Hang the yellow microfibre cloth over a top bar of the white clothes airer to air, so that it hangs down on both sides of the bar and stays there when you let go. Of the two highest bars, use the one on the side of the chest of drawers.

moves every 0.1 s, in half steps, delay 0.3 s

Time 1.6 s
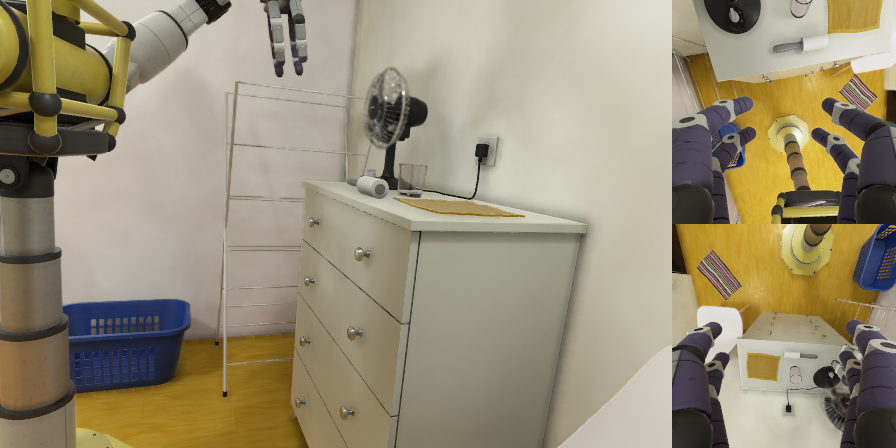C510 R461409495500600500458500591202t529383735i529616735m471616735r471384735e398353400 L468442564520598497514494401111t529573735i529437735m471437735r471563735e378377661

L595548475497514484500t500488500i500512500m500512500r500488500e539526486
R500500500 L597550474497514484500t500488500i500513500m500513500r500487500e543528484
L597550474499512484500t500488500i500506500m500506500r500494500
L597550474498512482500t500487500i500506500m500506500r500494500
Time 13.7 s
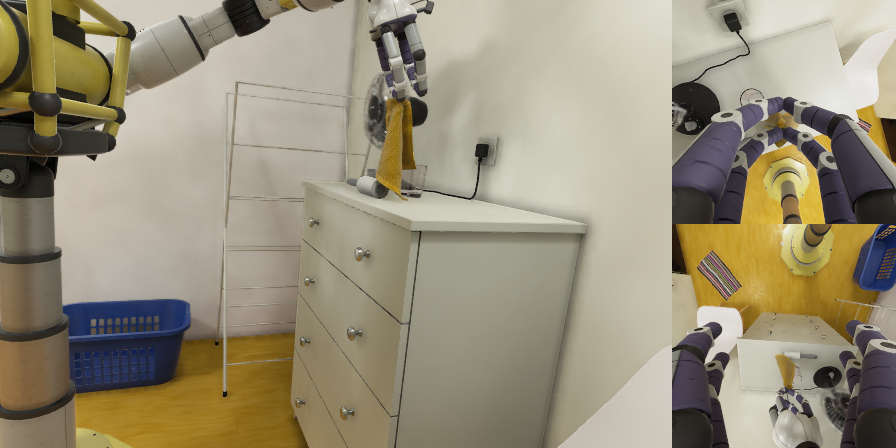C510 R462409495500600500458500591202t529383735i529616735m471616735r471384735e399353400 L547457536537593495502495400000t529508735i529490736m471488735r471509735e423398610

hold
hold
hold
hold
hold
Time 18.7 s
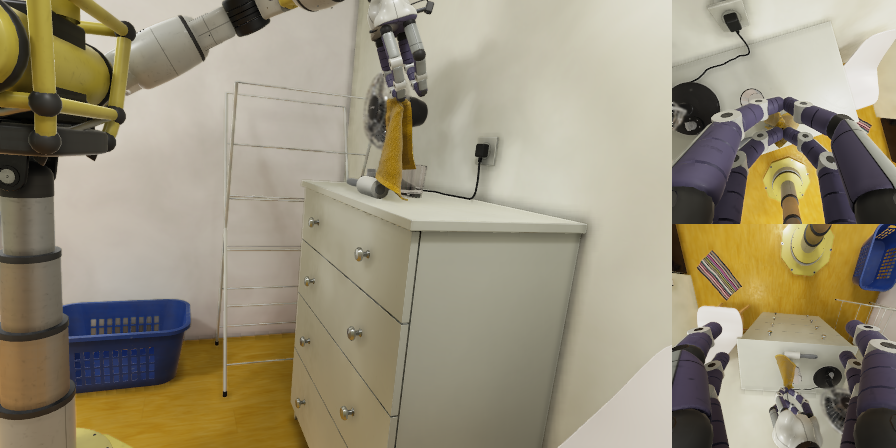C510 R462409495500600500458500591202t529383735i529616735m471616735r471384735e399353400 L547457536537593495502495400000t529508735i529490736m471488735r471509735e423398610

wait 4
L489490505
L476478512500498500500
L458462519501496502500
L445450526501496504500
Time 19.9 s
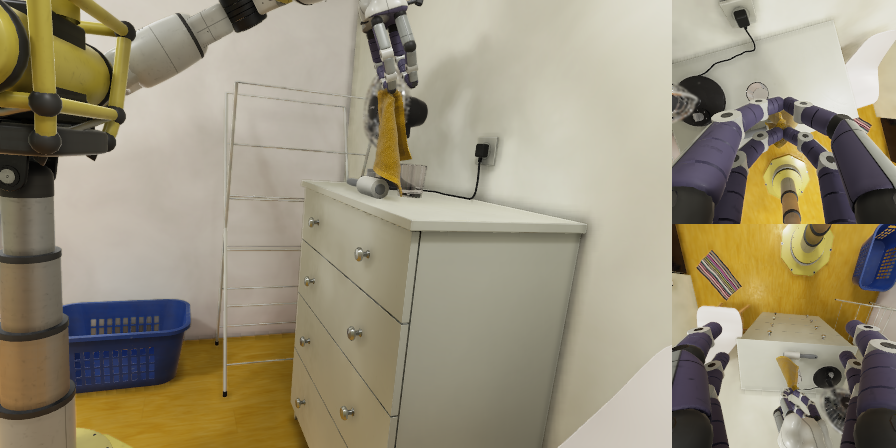C510 R462409495500600500458500591202t529383735i529616735m471616735r471384735e399353400 L539450540537593497504495400000t529508735i529490736m471488735r471509735e418393616

L427444569500494508500e450468553
L431450576500494508500e452474553
L434454583501494510500e452480555
L436460589501494510500e453486559
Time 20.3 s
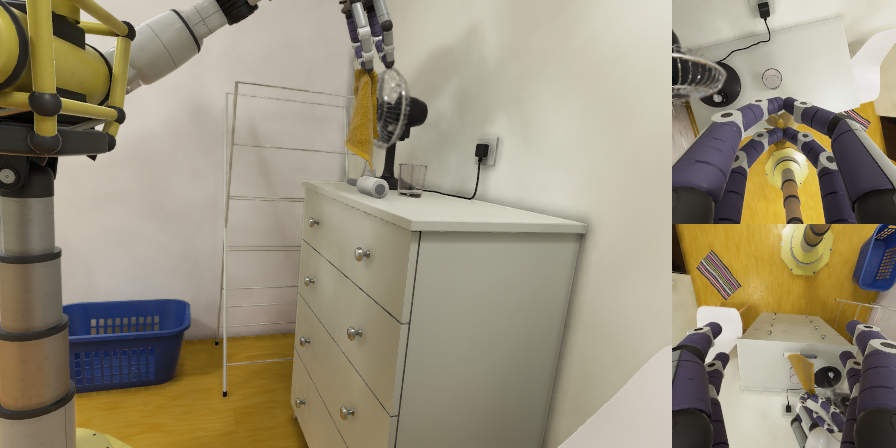C510 R462409495500600500458500591202t529383735i529616735m471616735r471384735e399353400 L523437551535594498508495400000t529508735i529490736m471488735r471509735e408384629

L443468593501492510500e455492556
L449474598500492508500e457498557
L452482603500494508500e460504559
L456486608500494508500e460508559
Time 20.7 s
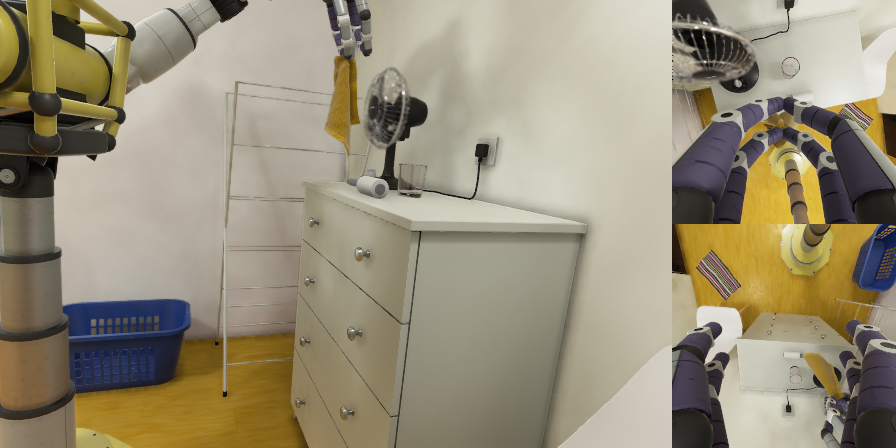C510 R462409495500600500458500591202t529383735i529616735m471616735r471384735e399353400 L509427568532595500513495401000t529508735i529490736m471488735r471509735e396380642

L461494611500492508500e463512556
L467498609502492508500e466514551
L472504611502494508500e467516550
L471506616502494508500e467516548
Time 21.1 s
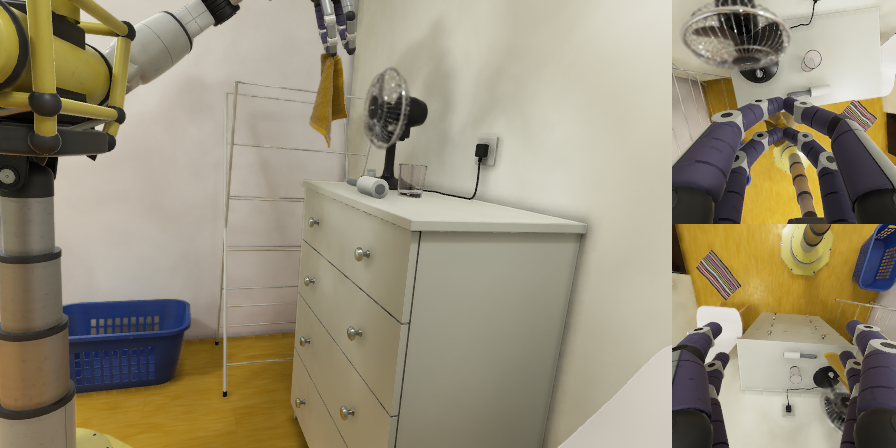C510 R462409495500600500458500591202t529383735i529616735m471616735r471384735e399353399 L499423589529596501518495402000t529508735i529490736m471488735r471509735e386380657

L473506613502492508500
L473504613502492508500
L474506611502492508500
L475508615502492508500e468520539
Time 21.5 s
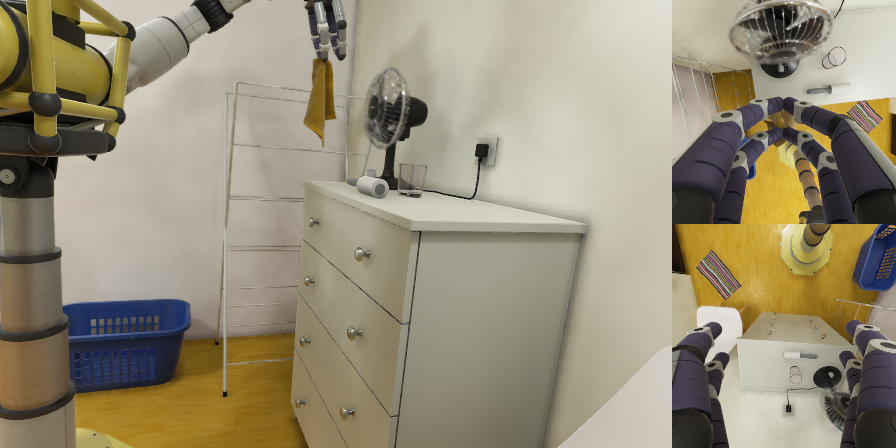C510 R462409495500600500458500591202t529383735i529616735m471616735r471384735e399353399 L492423612525597502522496403000t529508735i529490736m471488735r471509735e378384669

L475508615502492506500e465518536
L473504613504494505500e466518534
L471506610504494505500e470520532
L473506609502492506500e470520530
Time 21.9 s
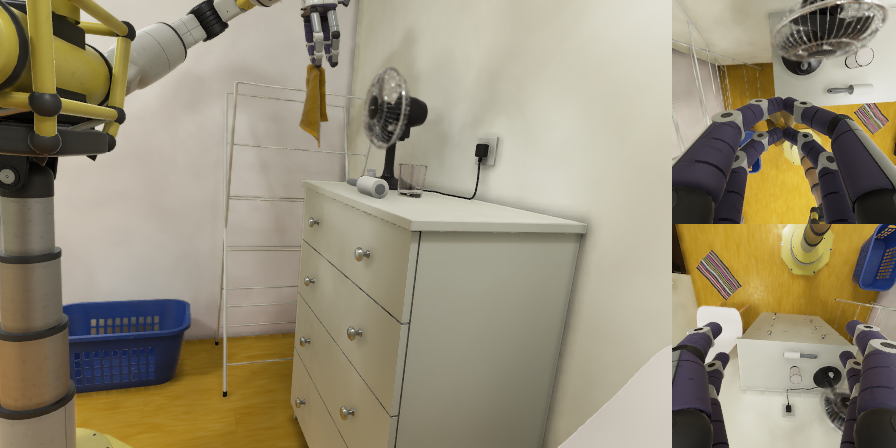C510 R462409495500600500458500591202t529383735i529616735m471616735r471384735e399353400 L486425635521598503527497404000t529508735i529490736m471488735r471509735e371390679

L475506602499494503500
L476504591496496501500
L476504583493498498500
L477504581491498497500
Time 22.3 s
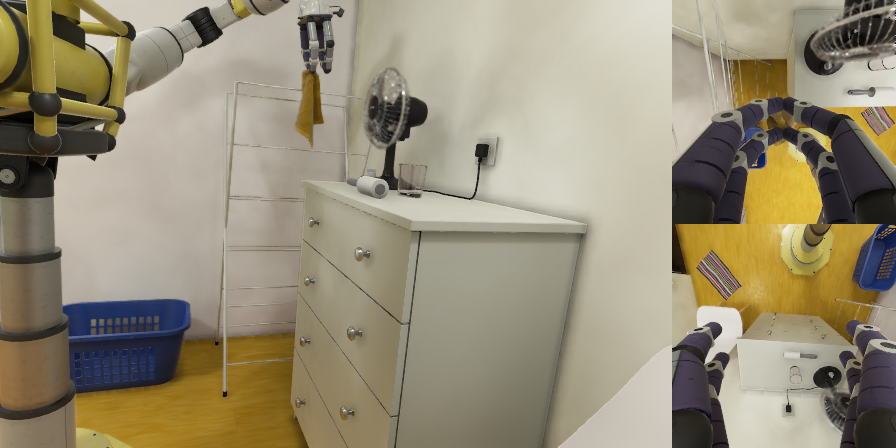C510 R462409495500600500458500591202t529383735i529616735m471616735r471384735e399353400 L480426659518598504532498405000t529508735i529490736m471488735r471509735e364394687

L475504581488498495500e464530532
L476504577486500496500e465526528
L479504565486500494500
L481506558486500494500
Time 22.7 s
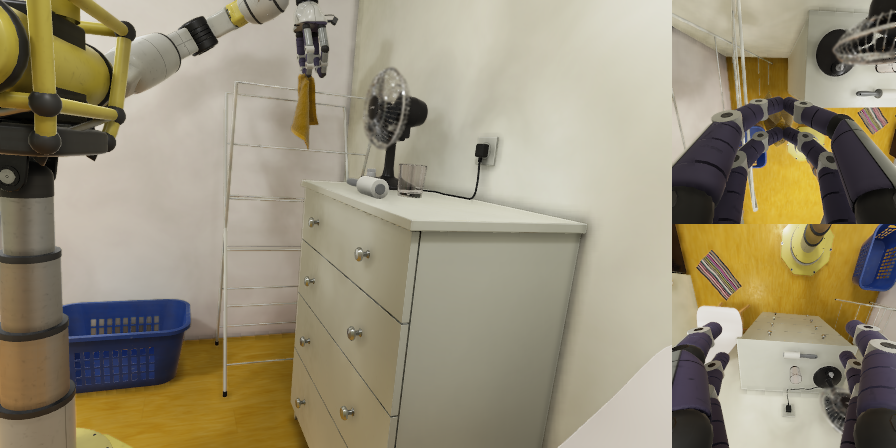C510 R462409495500600500458500591202t529383735i529616735m471616735r471384735e399353400 L475427677519598498533491406000t529508735i529490736m471488735r471509735e357402694

L481508560486498494500
L478506563484498495500
L479506559482500495500
L481508552484500495500
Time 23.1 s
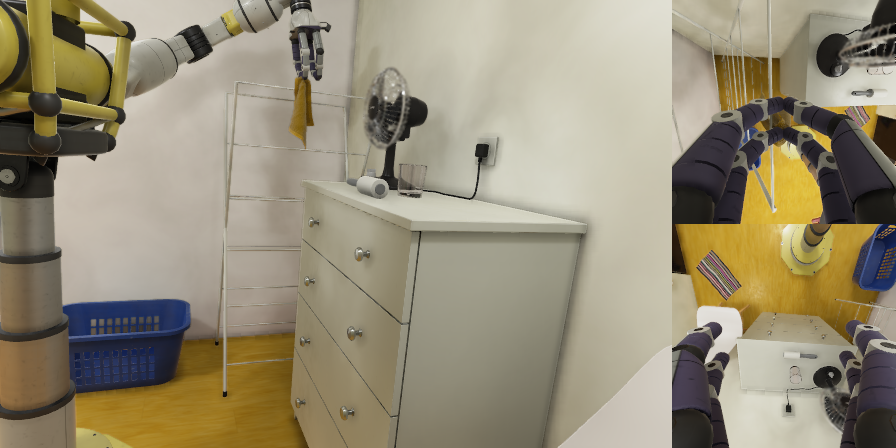C510 R462409495500600500458500591202t529383735i529616735m471616735r471384735e399353400 L471427690523596486532479408000t529508735i529490736m471488735r471509735e351408700

L485510545486500494500
L486510542484498495500
L489508537484498495500
L491508530484500495500e486516509
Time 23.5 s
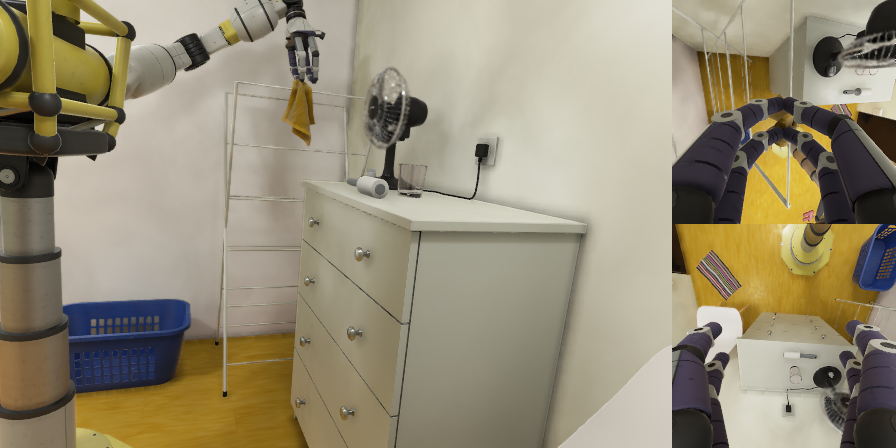C510 R462409495500600500458500591202t529383735i529616735m471616735r471384735e399353400 L467429702527593474531466411000t529508735i529490736m471488735r471509735e347415705

L491506526486500494500
L489506526484500495500
L489508531483500493500
L489514537483500493500
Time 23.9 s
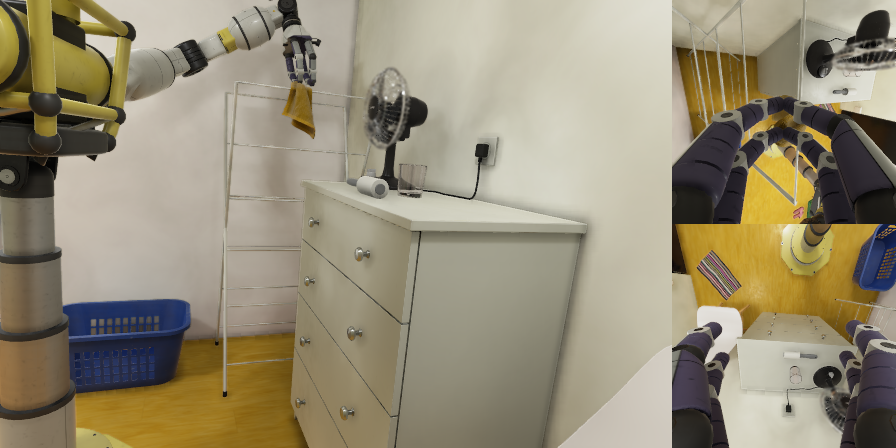C510 R462409495500600500458500591202t529383735i529616735m471616735r471384735e399353400 L464430709531588464530455416000t529508735i529490736m471488735r471509735e344420707

L487518538484498495500
L487520533484500495500
L491526526486500496500
L494528521488500495500
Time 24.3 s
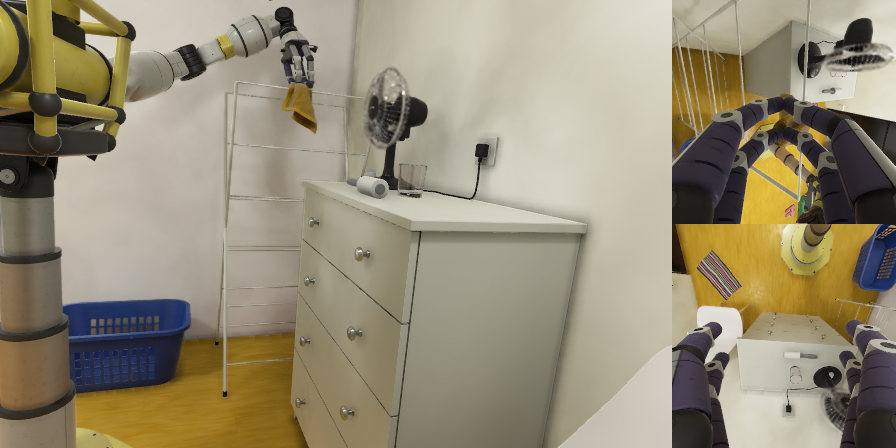C510 R462409495500600500458500591202t529383735i529616735m471616735r471384735e399353400 L462432715535580452527442423000t529508735i529490736m471488735r471509735e342424710

L496534514491500497500
L495536512491500497500
L497536505491500497500
L499534503491498497500
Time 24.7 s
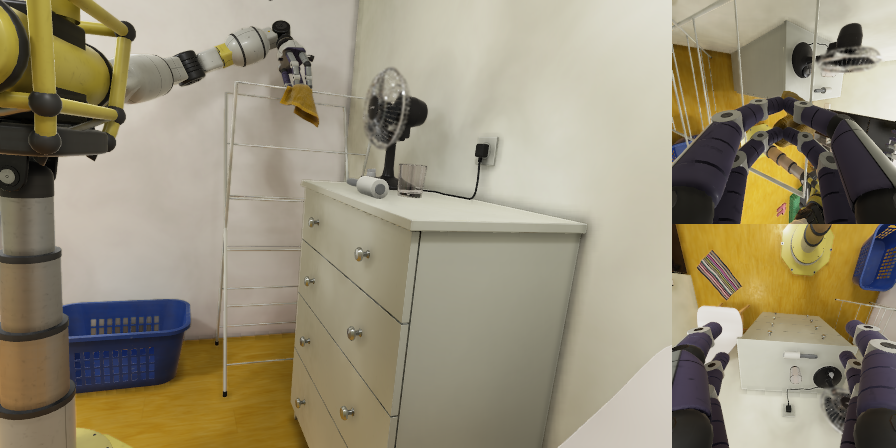C510 R462409495500600500458500591202t529383735i529616735m471616735r471384735e399353400 L460436721538573444525433430000t529508735i529490736m471488735r471509735e341430712

L500530500492498496500
L498526501493500498500
hold
L500506500
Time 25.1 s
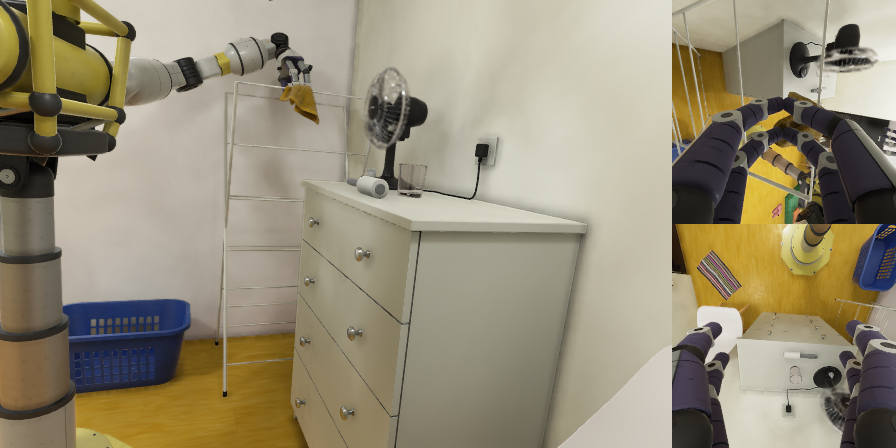C510 R462409495500600500458500591202t529383735i529616735m471616735r471384735e399353400 L460444722540568439523428435000t529508735i529490736m471488735r471509735e337436714

hold
hold
hold
hold
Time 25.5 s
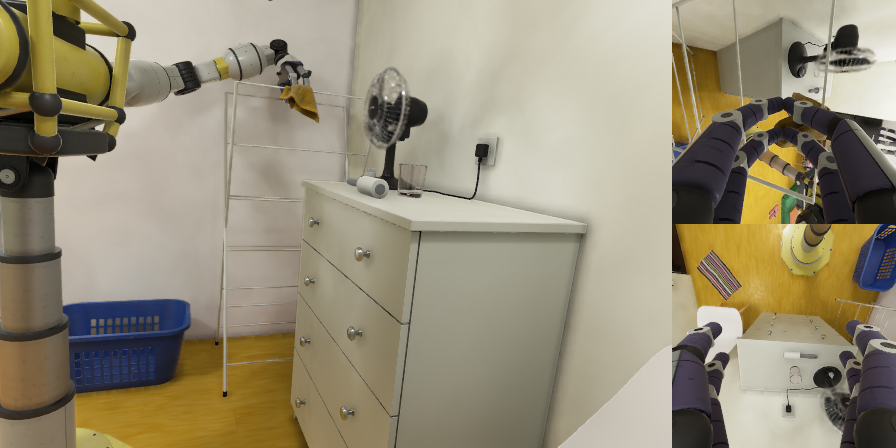C510 R462409495500600500458500591202t529383735i529616735m471616735r471384735e399353400 L460447722541566437522426437000t529508735i529490736m471488735r471509735e336439715

hold
hold
hold
hold
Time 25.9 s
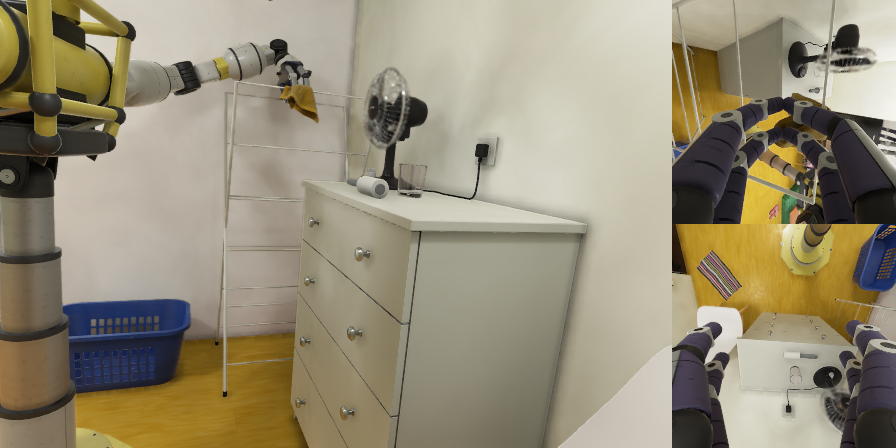C510 R462409495500600500458500591202t529383735i529616735m471616735r471384735e399353400 L460447722541566437523426437000t529508735i529490736m471488735r471509735e336438715

hold
hold
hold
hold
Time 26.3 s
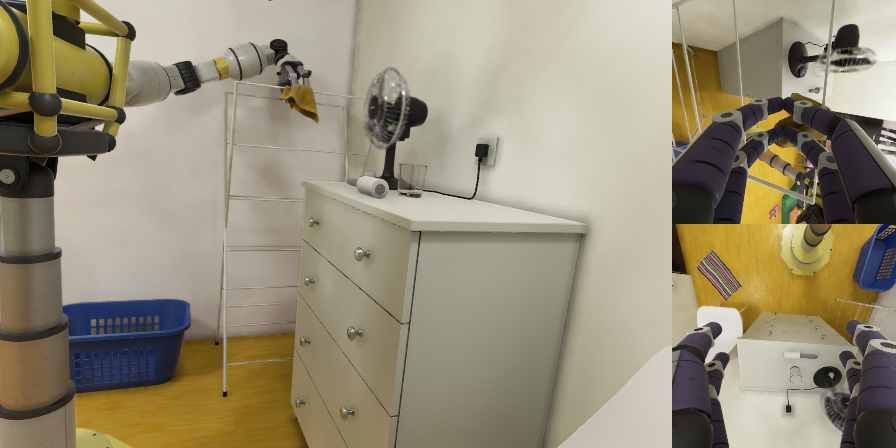C510 R462409495500600500458500591202t529383735i529616735m471616735r471384735e399353400 L460447722540566437523426437000t529508735i529490736m471488735r471509735e336438715

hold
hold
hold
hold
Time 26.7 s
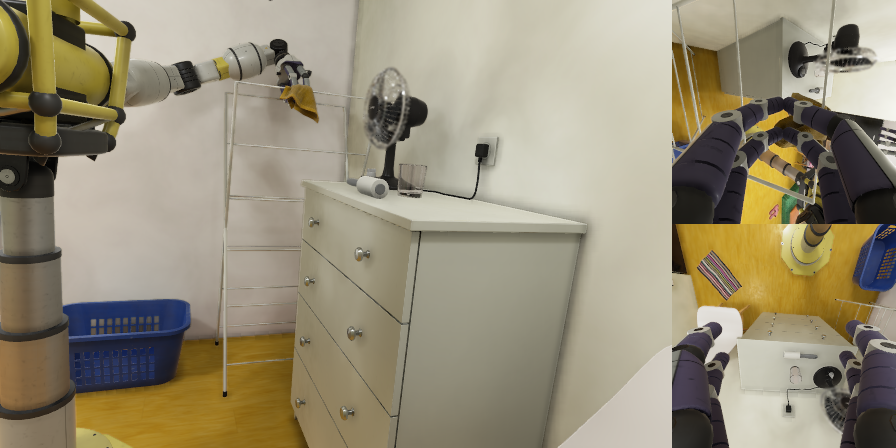C510 R462409495500600500458500591202t529383735i529616735m471616735r471384735e399353400 L460447722540566437523426437000t529508735i529490736m471488735r471509735e336438715

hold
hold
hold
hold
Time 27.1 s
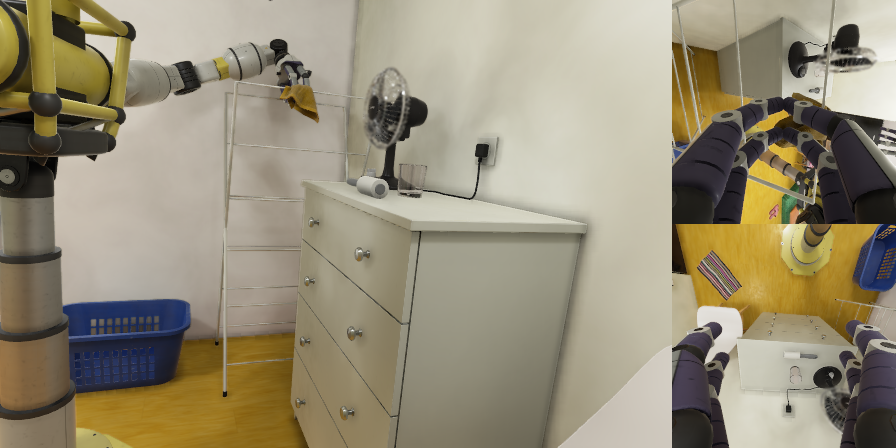C510 R462409495500600500458500591202t529383735i529616735m471616735r471384735e399353400 L460447722540566437523426437000t529508735i529490736m471488735r471509735e336438715

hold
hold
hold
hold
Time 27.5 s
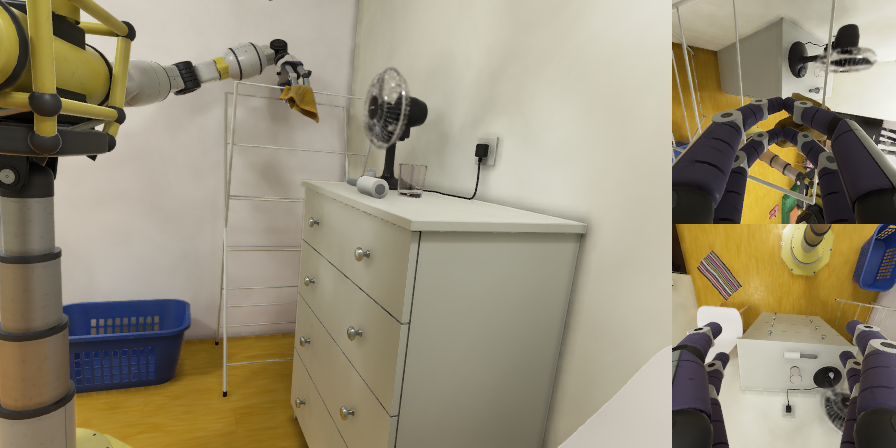C510 R462409495500600500458500591202t529383735i529616735m471616735r471384735e399353400 L460447722540566437523426437000t529508735i529490736m471488735r471509735e336438715

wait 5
L499500504
L497500509
L497500511
L497500509
hold
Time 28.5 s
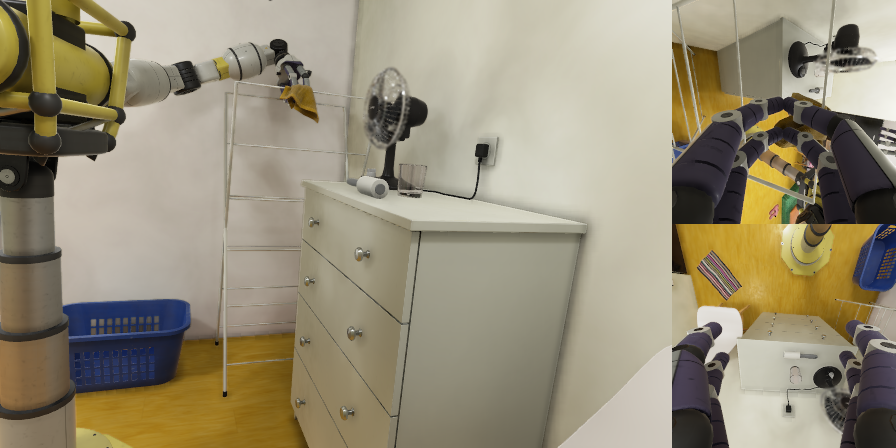C510 R462409495500600500458500591202t529383735i529616735m471616735r471384735e399353400 L460447722540566437523426437000t529508735i529490736m471488735r471509735e336438715

hold
L500500500
hold
hold
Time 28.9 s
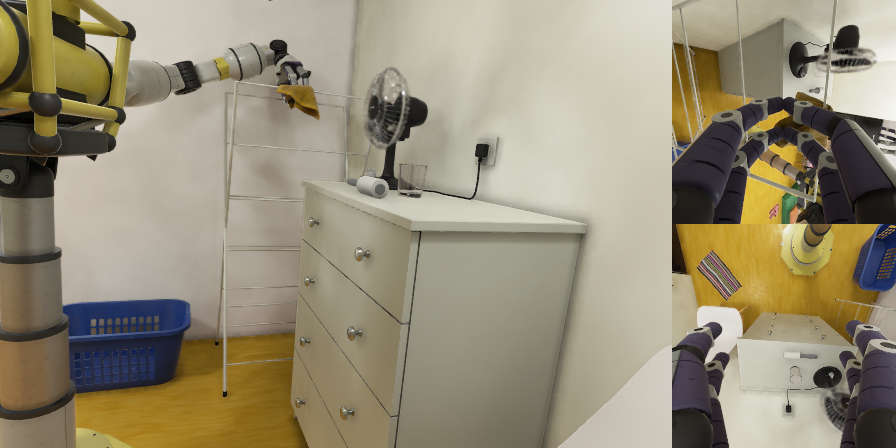C510 R462409495500600500458500591202t529383735i529616735m471616735r471384735e399353400 L459447724541566437523426437000t529508735i529490736m471488735r471509735e337438715

hold
hold
hold
hold
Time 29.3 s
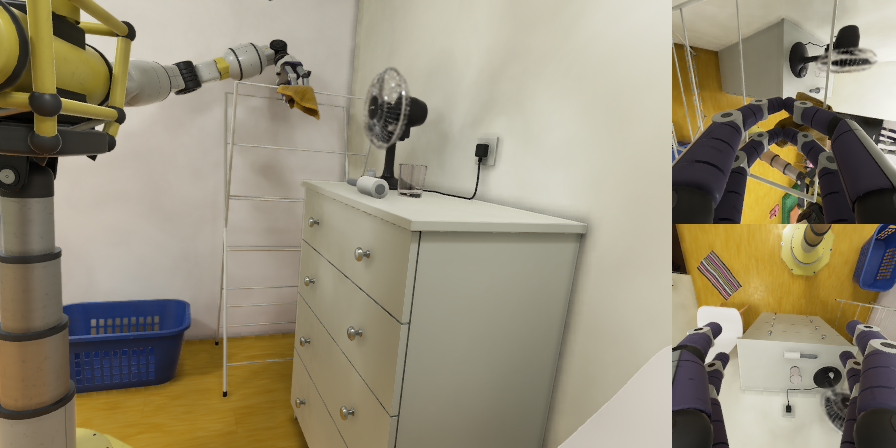C510 R462409495500600500458500591202t529383735i529616735m471616735r471384735e399353400 L459447724540566437523426437000t529508735i529490736m471488735r471509735e337438714

hold
Lt500496495i500510494m500507495r500492495
Lt500508499i500495500m500494500r500506500
Lt500509499i500494499
Lt500509501m500494499r500506499
Li500494499m500494499r500506499
Li500494499m500494499r500506500
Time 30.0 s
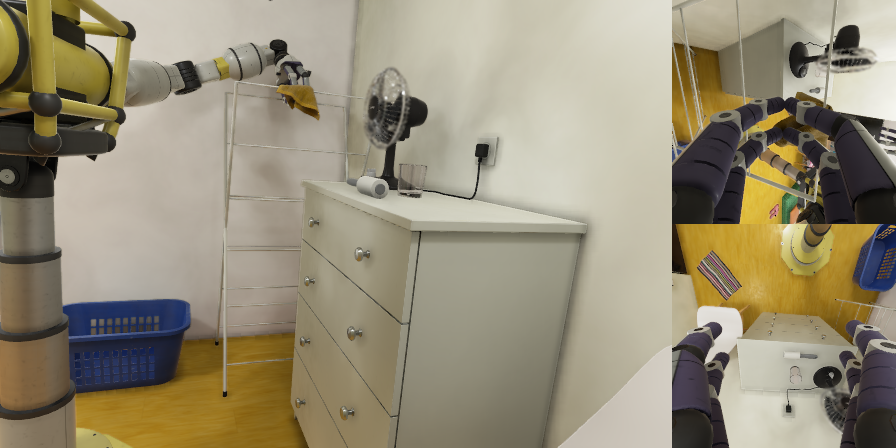C510 R462409495500600500458500591202t529383735i529616735m471616735r471384735e399353400 L459447724540566437523426437000t529512734i529489735m471486735r471510735e337438714

Li500493500m500492501
Li500492501m500491501
Li500491501m500491501
Li500491501m500491501
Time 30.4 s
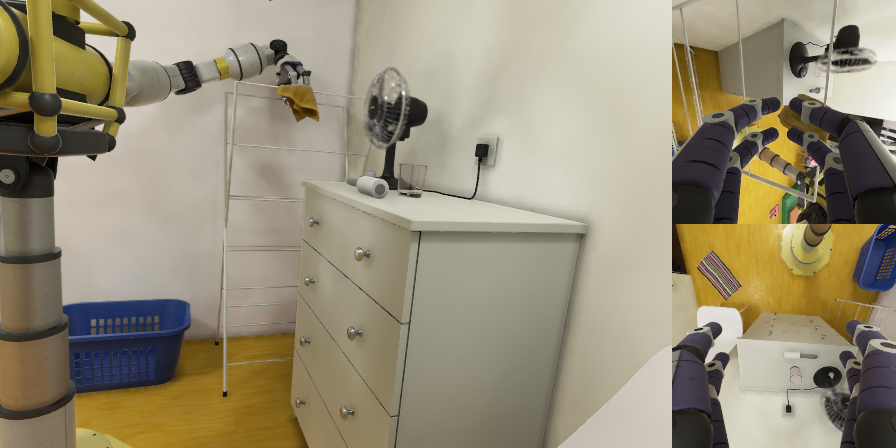C510 R462409495500600500458500591202t529383735i529616735m471616735r471384735e399353400 L459447724540566437523426437014t529520735i529481734m471477734r471519734e337438714

Li500491501m500490501
Li500491501m500490501
Li500491501m500490501
Li500491501m500491500
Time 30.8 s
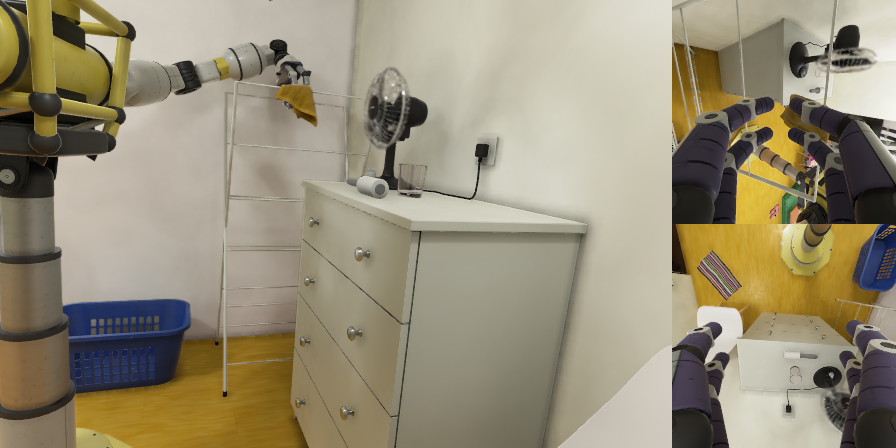C510 R462409495500600500458500591202t529383735i529616735m471616735r471384735e399353400 L459447724540566437523426437025t529521735i529470735m471466735r471520735e337438714

Li500491500m500491500
L497502509i500491500m500491500e495494497
L493506519i500491500m500491500
L490508528i500490500m500491500
